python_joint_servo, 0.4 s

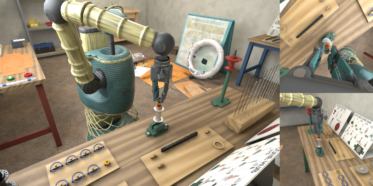R joints 165 18 25 101 -24 -74 94, 656 -163 205, 2 -1 -100, -91 -42 -1, 21. Torso joints 274. Base. Camera 1081 -671 622, -63 58 -52, 67 74 0
arm.servo_j([2.881, 0.322, 0.440, 1.758, -0.427, -1.284, 1.639])
arm.gripper.move(0.021)
torso.move(0.274)
base.move(0.000, 0.000, 0.000)

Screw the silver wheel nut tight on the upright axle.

arm.servo_j([2.776, 0.486, 0.654, 1.760, -0.624, -1.383, 0.918])
